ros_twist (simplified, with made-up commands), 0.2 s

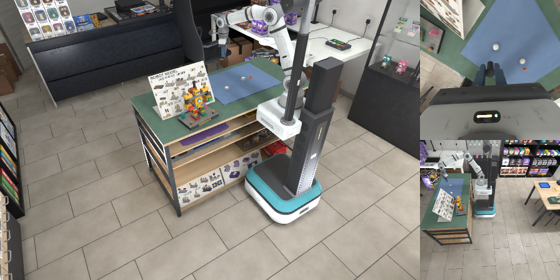R 577 183 305, 0 0 -100, 73 -69 0, 19. Base. Camera -994 1189 1120, 66 -36 -65, -51 -86 -4

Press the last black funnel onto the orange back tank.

twist: {linear: {x: -0.111, y: 0.245, z: 0.057}, angular: {x: -0.02, y: 0.01, z: 0.29}}
gripper: {position: 0.000}
cmd_vel: {linear: {x: 0.000, y: 0.000}, angular: {z: 0.00}}
